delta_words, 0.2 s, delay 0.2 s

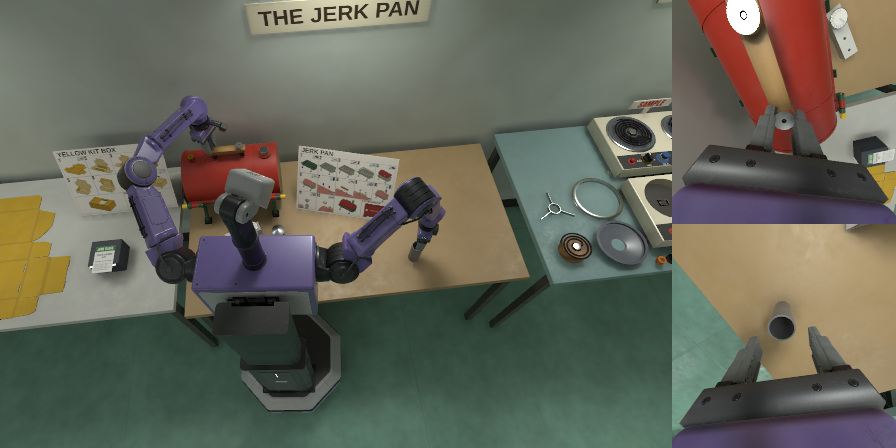R 331 1432 722, 0 100 0, 20 0 98, 66. L -491 1242 1029, 0 100 0, -37 0 -93, 27. Base. Camera 1591, 0 88 48, 100 0 0

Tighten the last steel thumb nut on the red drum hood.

R right 0 L right 1 near 1 cw 56 close 27
